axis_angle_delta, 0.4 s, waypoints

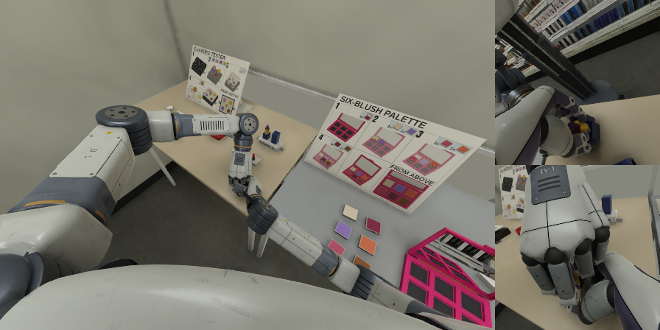R 454 102 17, 27 69 -67, 93 -37 0, 13, tips 16 28 124, 16 66 125, 7 45 62, -10 43 56, -22 42 51. L 453 104 54, 0 0 -100, 100 -2 0, 14, tips 15 -31 124, 24 -58 124, 7 -61 126, -10 -43 56, -22 -42 51. Base. Head 9 52. Camera 124 11 593, 61 9 -79, 15 -99 0

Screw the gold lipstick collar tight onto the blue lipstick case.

right position: 0.0 0.1 -0.1; rotation: 0.01 0.61 0.80 0.2; gripper: 0.0; thumb: -0.1 1.3 -0.3; index: 0.2 -1.3 -0.4; middle: 0.0 0.0 0.0; ring: 0.0 0.0 0.0; little: 0.1 -0.1 0.1
left position: 0.0 -0.1 -0.2; rotation: 0.33 -0.05 -0.94 0.4; gripper: 2.3; thumb: 0.2 0.4 0.0; index: 0.0 -0.5 0.0; middle: 0.0 -0.4 -0.1; ring: -0.1 0.0 0.0; little: 0.0 0.0 0.0
base: 0.0 0.0 0.0
